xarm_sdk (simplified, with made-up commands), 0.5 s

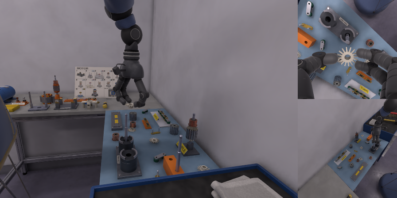R 603 -124 212, 0 0 -100, -35 94 0, 35, tips 0 -31 158, 15 27 160, -15 27 160. Base. Camera 373 -699 417, 46 84 -28, 88 -47 4
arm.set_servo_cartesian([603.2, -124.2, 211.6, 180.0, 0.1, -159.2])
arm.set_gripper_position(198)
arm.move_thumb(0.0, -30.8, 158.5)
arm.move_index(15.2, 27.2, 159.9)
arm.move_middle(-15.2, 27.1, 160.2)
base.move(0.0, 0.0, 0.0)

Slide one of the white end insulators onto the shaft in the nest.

arm.set_servo_cartesian([584.8, -132.9, 205.1, 179.9, 0.1, -159.2])
arm.set_gripper_position(115)
arm.move_thumb(0.0, -26.9, 157.0)
arm.move_index(15.2, 24.2, 159.0)
arm.move_middle(-15.2, 24.5, 158.9)
base.move(0.1, 0.0, 0.0)
